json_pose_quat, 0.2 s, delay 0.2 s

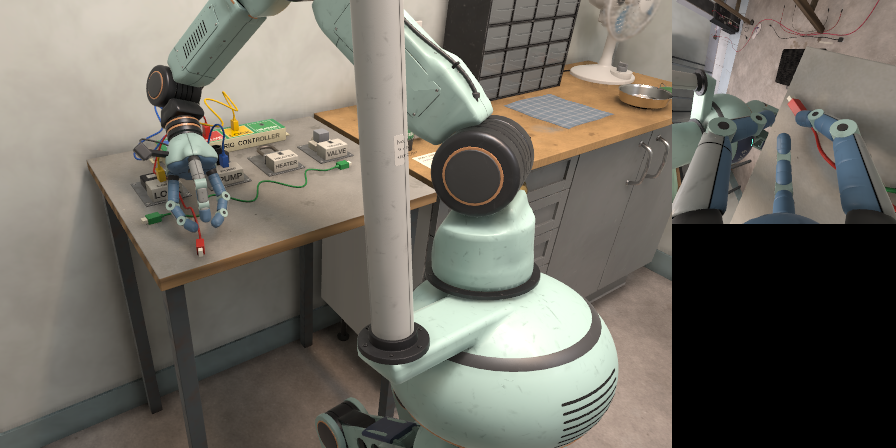R 274 298 853, -74 14 -66, 64 -12 -76, 27, tips 0 -20 146, 18 14 147, -18 10 147. Base. Camera -489 557 1317, 70 -49 -52, -56 -83 3
{"arm": {"position": [0.274, 0.298, 0.853], "rotation": [0.320, -0.701, -0.580, 0.265], "gripper": 0.027, "thumb": [0.000, -0.020, 0.146], "index": [0.018, 0.014, 0.147], "middle": [-0.018, 0.010, 0.147]}, "base": [0.000, 0.000, 0.000]}

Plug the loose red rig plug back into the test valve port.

{"arm": {"position": [0.284, 0.303, 0.852], "rotation": [0.322, -0.706, -0.574, 0.262], "gripper": 0.026, "thumb": [0.000, -0.021, 0.146], "index": [0.018, 0.011, 0.147], "middle": [-0.018, 0.011, 0.147]}}
